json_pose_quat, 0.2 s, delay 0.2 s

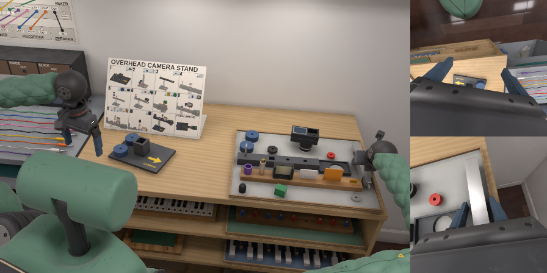R 1001 -480 30, 63 24 -74, 35 -94 0, 48. L 393 299 237, 0 0 -100, 0 100 0, 110. Base. Camera -276 -446 966, 72 36 -59, 45 -89 2
{"right": {"position": [1.001, -0.480, 0.030], "rotation": [0.064, -0.918, -0.166, -0.355], "gripper": 0.048}, "left": {"position": [0.393, 0.299, 0.237], "rotation": [0.001, 0.000, -1.000, 0.000], "gripper": 0.110}, "base": [0.000, 0.000, 0.000]}

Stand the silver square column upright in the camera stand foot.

{"right": {"position": [1.001, -0.480, 0.027], "gripper": 0.000}}
